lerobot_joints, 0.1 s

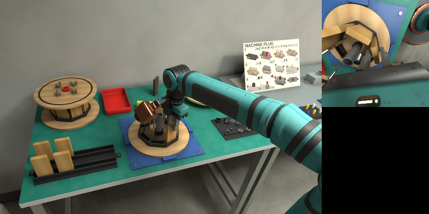R joints 2 -11 110 0 81 -94, 539 -13 117, 0 0 -100, -100 -4 0, 28. Camera 38 474 728, 61 -51 -60, -61 -79 5
{"j1.pos": 1.6, "j2.pos": -11.3, "j3.pos": 110.2, "j4.pos": 0.1, "j5.pos": 81.1, "j6.pos": -93.8, "grip.pos": 25}

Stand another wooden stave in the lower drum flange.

{"j1.pos": 1.3, "j2.pos": -11.3, "j3.pos": 105.2, "j4.pos": 0.1, "j5.pos": 86.1, "j6.pos": -93.5, "grip.pos": 25}
